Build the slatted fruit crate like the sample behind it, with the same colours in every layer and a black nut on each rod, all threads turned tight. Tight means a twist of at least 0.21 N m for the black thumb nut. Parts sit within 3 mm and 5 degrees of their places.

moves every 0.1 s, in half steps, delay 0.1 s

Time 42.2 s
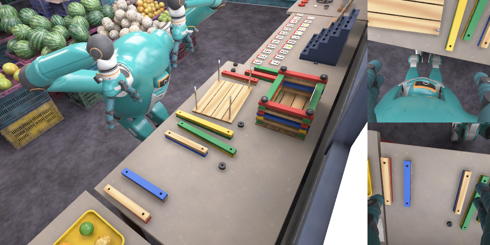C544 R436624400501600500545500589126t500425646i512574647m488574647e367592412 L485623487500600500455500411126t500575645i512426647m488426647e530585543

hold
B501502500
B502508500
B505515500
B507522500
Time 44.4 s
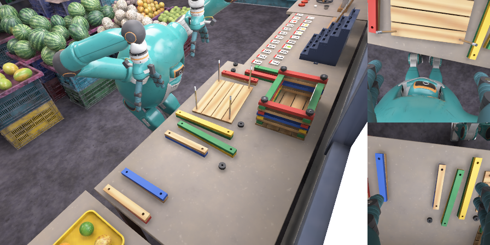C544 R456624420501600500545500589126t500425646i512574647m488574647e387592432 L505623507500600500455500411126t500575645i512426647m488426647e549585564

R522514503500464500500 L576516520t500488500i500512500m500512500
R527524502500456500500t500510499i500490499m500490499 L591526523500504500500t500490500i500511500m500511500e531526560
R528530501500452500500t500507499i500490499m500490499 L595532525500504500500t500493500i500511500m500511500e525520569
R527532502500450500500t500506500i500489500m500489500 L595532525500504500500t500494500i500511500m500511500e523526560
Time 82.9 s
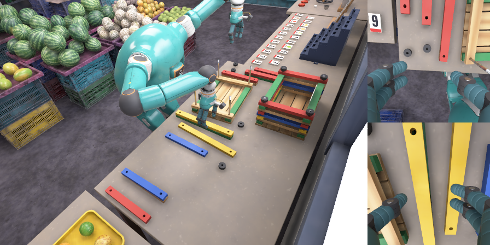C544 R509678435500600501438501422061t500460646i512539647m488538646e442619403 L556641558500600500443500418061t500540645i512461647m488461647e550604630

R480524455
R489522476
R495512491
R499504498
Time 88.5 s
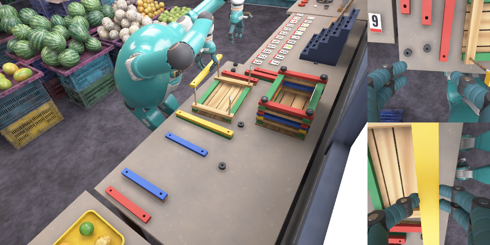C544 R514652504501600501414500551022t500480645i512520646m488520646e488596433 L556641558500600500443500418061t500540645i512461647m488461647e550604630

R500518500
R500522500
R500526500
R500524500
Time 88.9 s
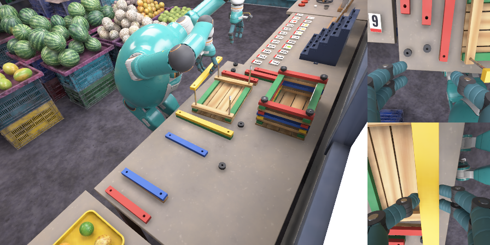C544 R514656504501600501414500551022t500480645i512520646m488519646e489598433 L556641558500600500443500418061t500540645i512461647m488461647e550604630

R498520501
hold
R500504500
hold
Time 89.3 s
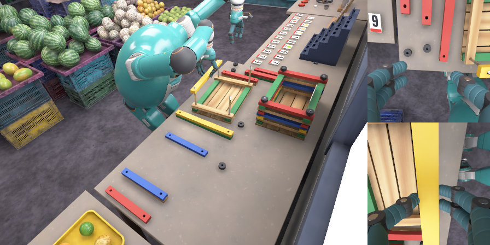C544 R514660504501600501414500551022t500480645i512519646m488519646e490600433 L556641558500600500443500418061t500540645i512461647m488461647e550604630

hold
R500518500501500502500t500519492i500485494m500484494
R503538500502500503500
R501556502e512524499
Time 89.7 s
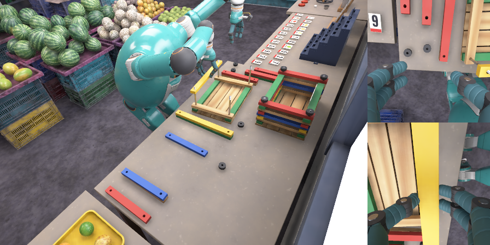C544 R514661504500600501414500551022t500480645i512519646m488519646e490601432 L556641558500600500443500418061t500540645i512461647m488461647e550604630

R500566500
R500566500
R498558501
R498540501
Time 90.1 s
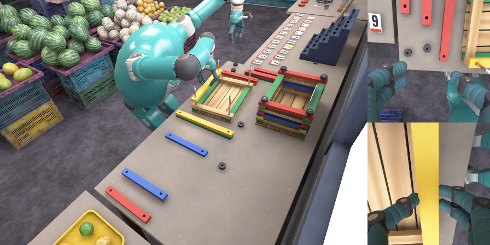C544 R514675504499600502414498551022t500480645i512519646m488519646e493608432 L556641558500600500443500418061t500540645i512461647m488461647e550604630

R500524500
R500510500t500520492i500484495
hold
hold
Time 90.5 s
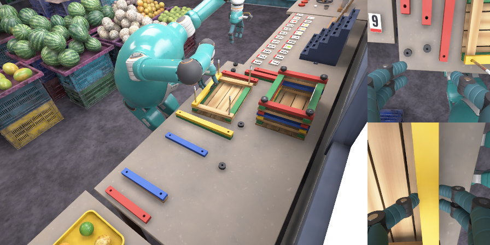C544 R514681504499600502414498551023t500480645i512520646m488519646e494611432 L556641558500600500443500418061t500540645i512461647m488461647e550604630

Rt500511496i500492497m500491497
R500500500t500499500i500500499m500499500
R500498500t500498500i500501500m500501500
R499494498t500498500i500503500m500503500 L498500497
R500472497t500497500i500504500m500504500 L490500477
R500448493500498500500t500493500i500508500m500508500 L478504451
R492428473500492500500t500484500i500516500m500516500 L465514428e530488437
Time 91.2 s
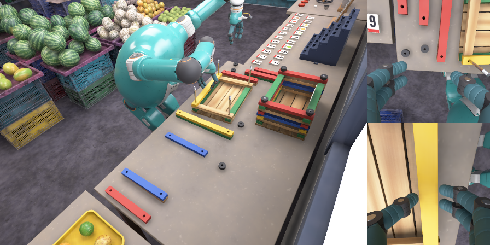C544 R514675503499600502414499550032t500475645i512524646m488524646e492608431 L554641553500600500443500418061t500540645i512461647m488461647e553603625

R484418449500486500500t500485500m500515500 L457528412e533486419
R478418436500482500500 L454534404e534490406
R475424428500478500500i500505500 L454534404e528494402
R472436424498476501500 L454534407
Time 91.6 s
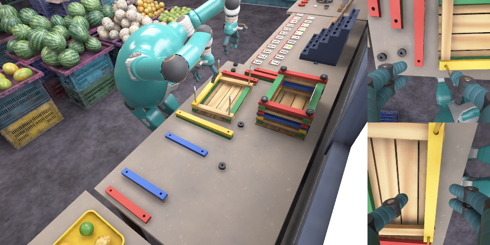C544 R510659492500600502409499540060t500461645i512537646m488538646e482602424 L545647536500600500443500418061t500540645i512461647m488461647e558601611

R467448417498476501500 L455534406
R463470410500472500500e405506452 L455534406
R460492402500470500500e396516454 L455534406
R457506402498470501500e393522459 L454534404
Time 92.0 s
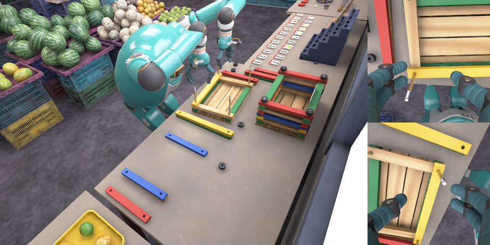C544 R501650470500600502402499519062t500460645i512539646m488539646e457603411 L534655512500600501443500418061t500540645i512461647m488461647e562602581

R456514403498470501500e390524468 L454534404
R455522406499470498500e387522481 L455534406499500498500
R454526407499470498500 L454534407
R453526405498470501500 L454534407
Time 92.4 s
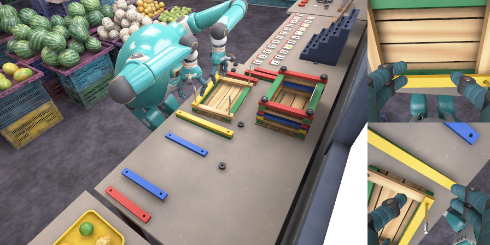C544 R493654452500600502400500499062t500460645i512539646m488539646e438607406 L525662494500600501443501418061t500540645i512461647m488461647e559603563

R452526408498470501500 L455534406e457512407
R451528409500470500500 L458534406
R448528409499470498500 L455532406
R448528409499470498500 L455534406
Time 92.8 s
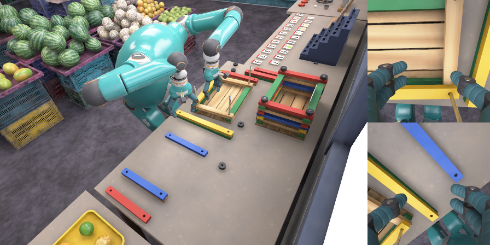C544 R482660432500600502403500477062t500460645i512539646m488539646e414609408 L516669473500600501443501418061t500540645i512461647m488461647e550607542

R446528410498470501500 L457532407
R445528411498470501500e438502530 L459530413
R443526413499468498500e448502530 L463526422
R443526415499468498500e454502528 L475520444
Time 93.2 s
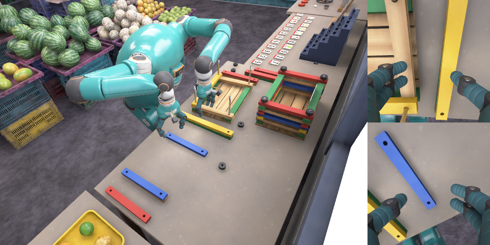C544 R470666412500600501410500456062t500460645i512539646m488539646e397609415 L506676453499600501443501418061t500540645i512461647m488461647e535614524

R443528415498470501500e463500524 L483512465
R440528415498470501500e472500519 L495504484
R438526416500470500500e478498517 L499500496
R438526416499470498500e483502513 L500500500499500498500
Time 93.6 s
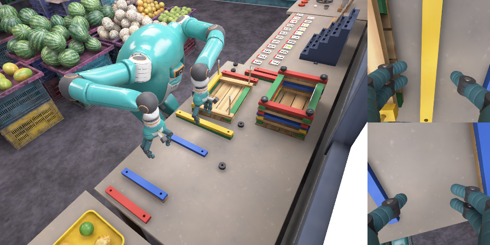C544 R457672393500600501422500437062t500460645i512539646m488539646e389609420 L503679446499600501443500418061t500540645i512461647m488461647e526617517

R438528419497470500500e489504509
R441524427498472501500e494504502
R446522436498476501500
R462516454500482500500
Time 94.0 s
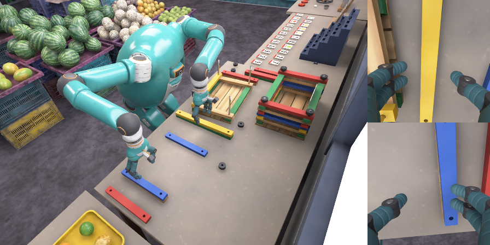C544 R444678376500600501437500422062t500460645i512539646m488539646e386610422 L503678446500600500443500418061t500540645i512461647m488461647e526617517

R475510471500488500500
R490504487
R498500497
R500500500498500501500
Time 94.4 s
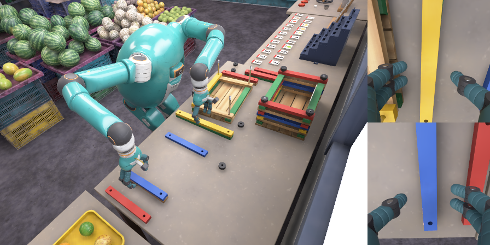C544 R439680370500600500443501418062t500460645i512539646m488539646e387610422 L503679447500600500443500418061t500540645i512461647m488461647e526617517

hold
L500504500t500496501i500504500m500504500
L500524500t500488501i500512500m500512500
L500546500t500488500i500512500m500512500
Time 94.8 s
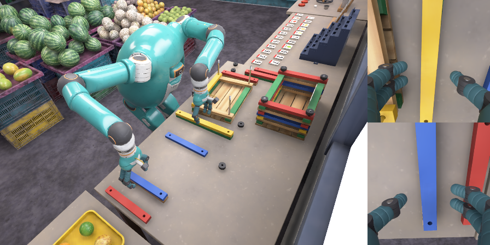C544 R439680370500600500443500418062t500460645i512539646m488539646e387610422 L503680446500600500443500418058t500538645i512463647m488463647e526617517

L500542500t500488500i500512500m500512500
L500528500t500487500i500513500m500513500
L500514500t500496499i500503499m500503499
Lt500487496i500510497m500510497
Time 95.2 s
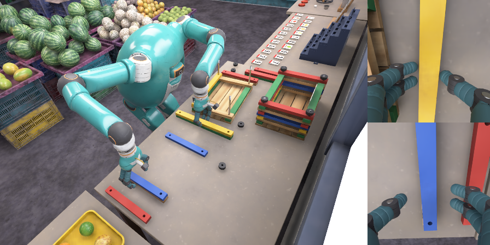C544 R439680370500600500443500418062t500460645i512539646m488539646e387610422 L503687446500600500443500418027t500522646i512478647m488478647e526622517

Lt500496499i500503499m500503499
Lt500488497i500510498m500510498
Lt500479491i500517494m500517494
Lt500473487i500522492m500522492
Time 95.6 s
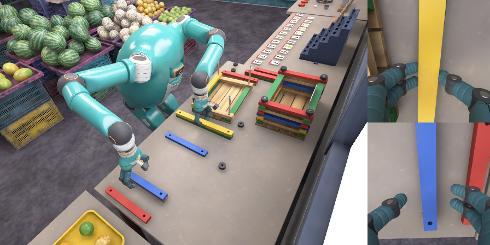C544 R439680370500600500443500418062t500460645i512539646m488539646e387610422 L503688446500600500443500418023t500520645i512480646m488480646e526622517

Lt500475488i500520492m500520492
Lt500477490i500519493m500519493
Lt500478490i500518493m500518493
L500496500t500479491i500518494m500518494
L500478500i500517494m500517494
L500456500t500480491
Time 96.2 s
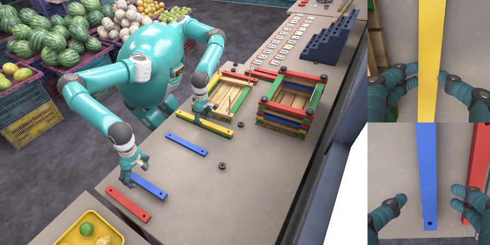C544 R439680370500600500443500418062t500460645i512539646m488539646e387610422 L503687446500600500443500418022t500519645i512480646m488480646e526622517

L504428502500504500500t500480492
L506404505500506500500
L509394508500508500500
L511396511500512500500
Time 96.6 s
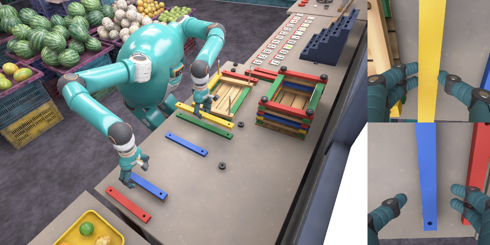C544 R439680370500600500443500418062t500460645i512539646m488539646e387610422 L504673447500600500441500419022t500520645i512480646m488480646e526614518

L519404515500518500500
L528418524500528500500
L538452534500538500500t500481492i500516494m500516494
L543482540501544502500
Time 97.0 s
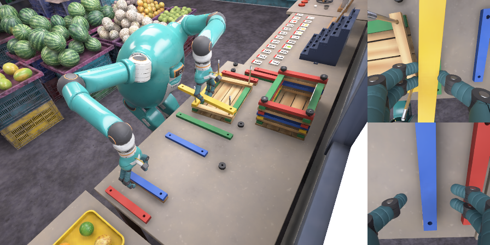C544 R439680370500600500443500418062t500460645i512539646m488539646e387610422 L508652451500600500430500429022t500520645i512480646m488480646e527604523

L548498543503548500500
L548500543502548499500
L548500543500548500500
L548500543501548502500
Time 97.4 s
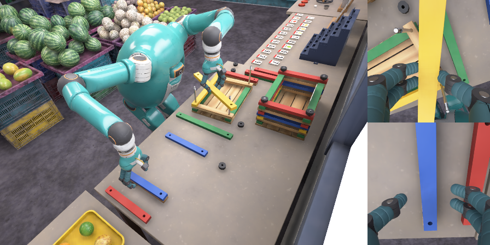C544 R439680370500600500443500418062t500460645i512539646m488539646e387610422 L518649460500600500409500458022t500520645i512480646m488480646e538603531

L548500543503550500500
L546500543502550499500
L546500543500548500500
L547500545501548502500
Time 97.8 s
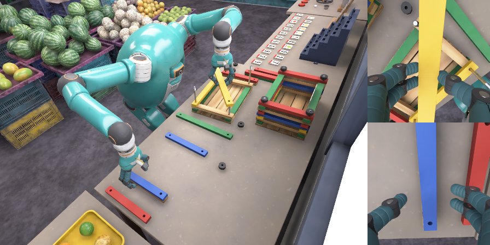C544 R439680370500600500443500418062t500460645i512539646m488539646e387610422 L528649470500600500400500494022t500520645i512480646m488480646e548605540

L548500543501548502500
L547500542502548499500
L542500538502544499500
L537500535500538500500
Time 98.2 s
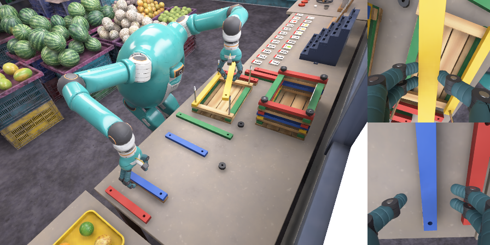C544 R439680370500600500443500418062t500460645i512539646m488539646e387610422 L539649479500600500405500530022t500520645i512480646m488480646e555608550

L528500524500528500500
L518500514501518502500
L508498507
L502498503500502500500
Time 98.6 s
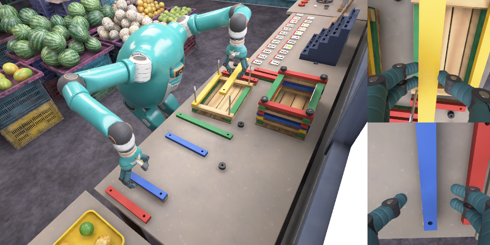C544 R439680370500600500443500418062t500460645i512539646m488539646e387610422 L545649485500600500414500551022t500520645i512480646m488480646e558609556

hold
hold
hold
L511502491
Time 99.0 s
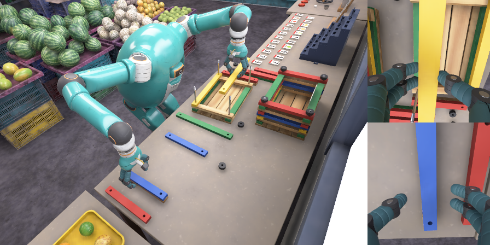C544 R439680370500600500443500418062t500460645i512539646m488539646e387610422 L546649485500600500414500551022t500520645i512480646m488480646e559609557

L522502486
L527504482
L525506483500500503500
L517506489
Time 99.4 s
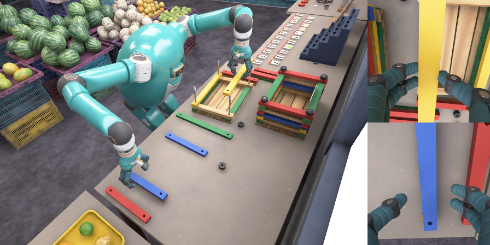C544 R439680370500600500443500418062t500460645i512539646m488539646e387610422 L550650482499600500414499551022t500520645i512480646m488480646e558610555

L511506494
L503508498
L500510500
L500514500
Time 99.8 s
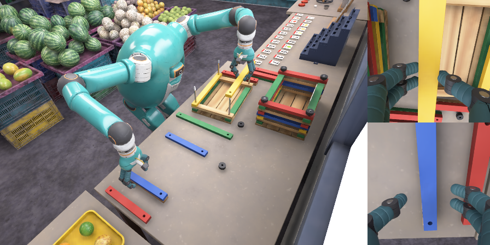C544 R439680370500600500443500418062t500460645i512539646m488539646e387610422 L552652481498600500414498551022t500520645i512480646m488480646e558611553

L500518500
L500522500e503504508
L500524500
L500522500
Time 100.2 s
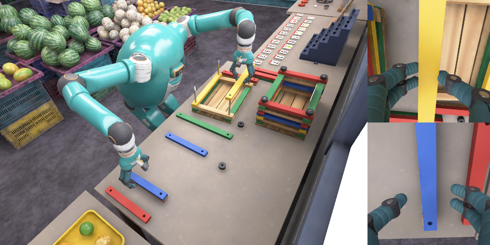C544 R439680370500600500443500418062t500460645i512539646m488539646e387610422 L552656481498600500414499551022t500520645i512480646m488480646e558613554

L500518500
L500510500t500482493
L500504500
hold
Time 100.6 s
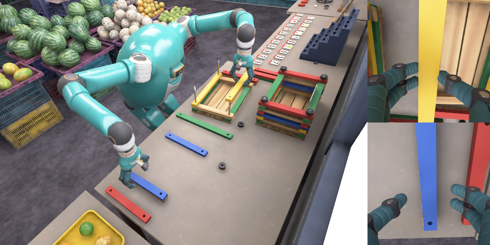C544 R439680370500600500443500418062t500460645i512539646m488539646e387610422 L552659481498600500414499551022t500520645i512480646m488480646e559614554

hold
L501494502
L503488500
hold
hold
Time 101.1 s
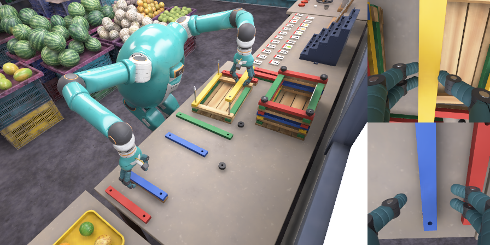C544 R439680370500600500443500418062t500460645i512539646m488539646e387610422 L552658481498600500414499551022t500520645i512481646m488481646e559614554

L500506500
L500510500
L500508500
hold
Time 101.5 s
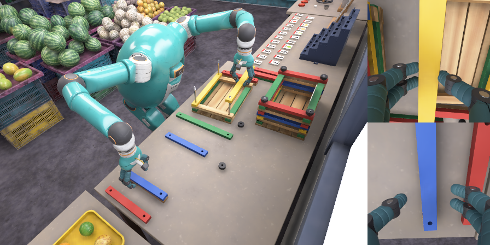C544 R439680370500600500443500418062t500460645i512539646m488539646e387610422 L552659481498600500414499551022t500520645i512481646m488481646e559614554

hold
L498518501499500498500
L498538501498500497500
L498558501
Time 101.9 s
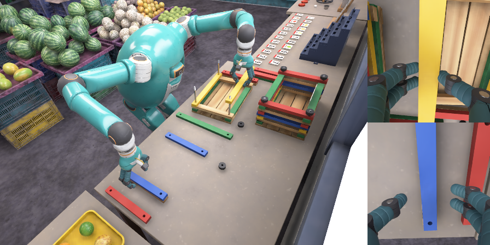C544 R439680370500600500443500418062t500460645i512539646m488539646e387610422 L552661481499600500414499551022t500520645i512481646m488481646e559615555

L498568501
L498566501
L500556500
L500540500500502500500
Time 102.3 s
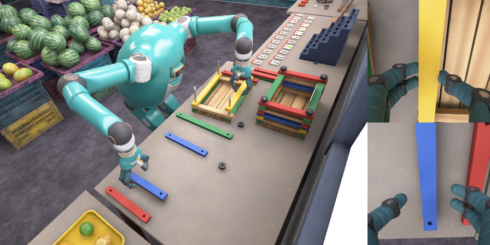C544 R439680370500600500443500418062t500460645i512539646m488539646e387610422 L552674481500600499414500551022t500520645i512481646m488481646e561622556

L500526503
L500512500
hold
hold
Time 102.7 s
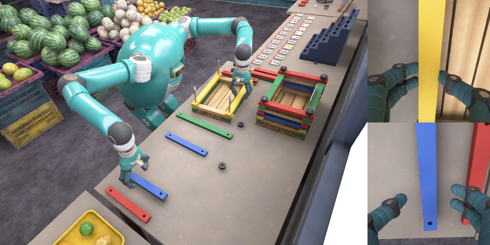C544 R439680370500600500443500418062t500460645i512539646m488539646e387610422 L552680481500600499414500552022t500520645i512481646m488481646e561626556

R503524498t500508500i500492500m500492500 L500502500t500490497i500508498m500508498
R506544495t500512500i500488500m500488500 L500500500t500501500i500501500m500501500
R506540495500502500500t500512500i500488500m500488500 Lt500502500i500499500m500499500
R504526499t500512500i500489500m500488500 L500494500t500503500i500497500m500497500
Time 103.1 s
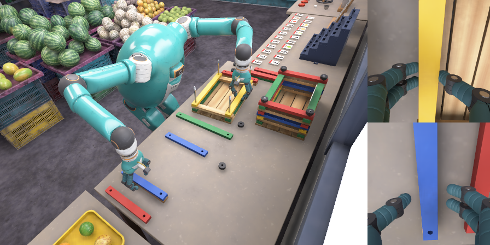C544 R440686369500600500443500418046t500468645i512531646m488531646e388610421 L552680481500600499414500552025t500521645i512480646m488480646e561626556

R501512502t500511500i500489500m500488500 L501474502500498500500t500503500i500496500m500496500
R500504500t500502500i500498500m500498500 L506450505500494500500t500507500i500492500m500492500
Rt500511497i500491498m500492498 L527434522500484500500t500515500i500484500m500484500
Rt500521492i500484495m500485495 L549430538500470500500t500515500
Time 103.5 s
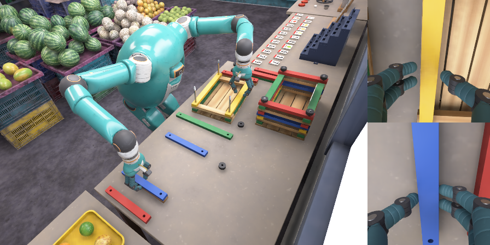C544 R440688369500600500442500418027t500477645i512522646m488522646e389610420 L553673482500600499413500549036t500527645i512474646m488474646e561623556

Rt500528487i500478492m500478492 L563434550500460500500m500490500
Rt500525488 L568440556501456502500
L569444558501456502500i500498500
Rt500524489i500480493 L571446556502456499500
